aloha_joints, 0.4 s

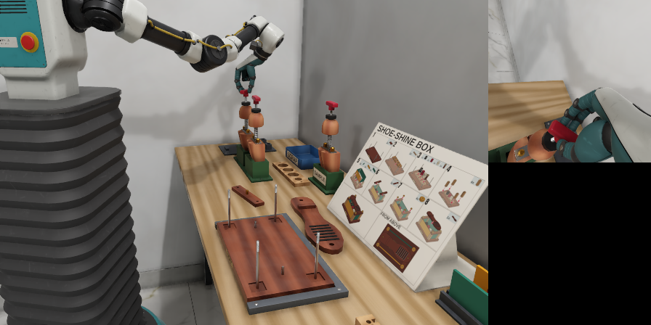R joints 55 36 52 61 -107 -77, 533 -453 305, 0 1 -100, 39 92 1, 18, tips 15 30 125, 24 63 126, 6 63 125, -10 40 66, -21 39 60. Torso joints 453. Base. Camera -978 -707 536, 93 16 -33, 17 -99 -1
[0.957, 0.634, 0.905, 1.056, -1.859, -1.349, 0.19, 0.015, 0.030, 0.125, 0.024, 0.063, 0.126, 0.006, 0.063, 0.125, -0.010, 0.040, 0.066, -0.021, 0.039, 0.060, 0.453, 0.000, 0.000, 0.000]

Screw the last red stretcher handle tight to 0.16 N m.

[0.668, 0.733, 1.318, 1.119, -1.596, -0.773, 0.01, 0.017, 0.047, 0.119, 0.023, 0.055, 0.123, 0.006, 0.055, 0.122, -0.010, 0.040, 0.063, -0.021, 0.039, 0.058, 0.453, 0.000, 0.000, 0.000]
